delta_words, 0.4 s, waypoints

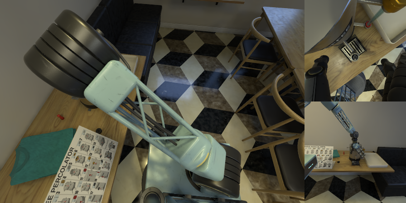R -295 757 549, -5 99 15, 75 -6 66, 152, tips 0 -92 176, 30 125 157, 0 90 178, -30 125 157. Base. Camera 925, 0 86 51, 100 0 0

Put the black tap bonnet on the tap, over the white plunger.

R right 42 up 19 near 36 ccw 8 tipleft 1 close 21t500514500i500500500m500484500r500500500 B500500500
